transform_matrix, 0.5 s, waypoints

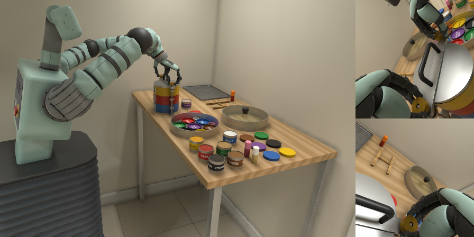R 614 14 170, -1 0 -100, 80 -60 -1, 21, tips 12 23 104, 20 57 105, 5 56 104. L 640 170 171, 1 0 -100, -68 73 0, 20, tips 14 -23 104, 20 -57 105, 5 -57 105. Base. Camera -41 -1049 503, 50 77 -38, 84 -54 3
right matrix: 0.602 0.798 -0.013 0.614 0.798 -0.602 0.005 0.014 -0.004 -0.013 -1.000 0.170; gripper: 0.021; thumb: 0.012 0.023 0.104; index: 0.020 0.057 0.105; middle: 0.005 0.056 0.104
left matrix: -0.730 -0.683 0.007 0.640 -0.683 0.730 0.001 0.170 -0.006 -0.003 -1.000 0.171; gripper: 0.020; thumb: 0.014 -0.023 0.104; index: 0.020 -0.057 0.105; middle: 0.005 -0.057 0.105
base: 0.000 0.000 0.000

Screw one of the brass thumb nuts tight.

right matrix: 0.864 0.503 -0.004 0.615 0.503 -0.864 0.004 0.015 -0.002 -0.006 -1.000 0.170; gripper: 0.005; thumb: 0.015 0.035 0.101; index: 0.020 0.052 0.103; middle: 0.005 0.052 0.103
left matrix: -0.939 -0.344 0.006 0.641 -0.344 0.939 -0.013 0.169 -0.001 -0.014 -1.000 0.171; gripper: 0.005; thumb: 0.012 -0.037 0.100; index: 0.019 -0.051 0.103; middle: 0.005 -0.049 0.103
